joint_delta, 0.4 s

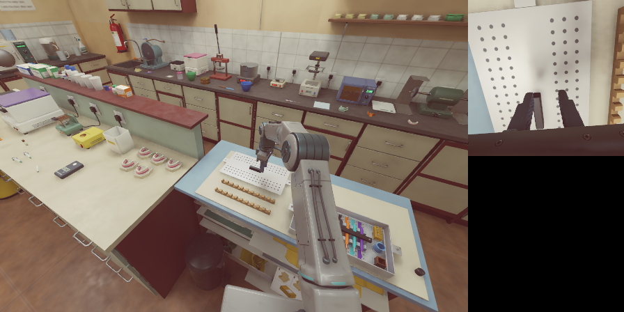R joints -8 56 7 63 -7 62 -56, 704 137 80, -1 0 -100, -95 31 1, 34. Torso joints 554. Base. Camera 8 166 725, 75 14 -64, 18 -98 0

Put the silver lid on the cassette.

R466575501352498567515500 B500500500
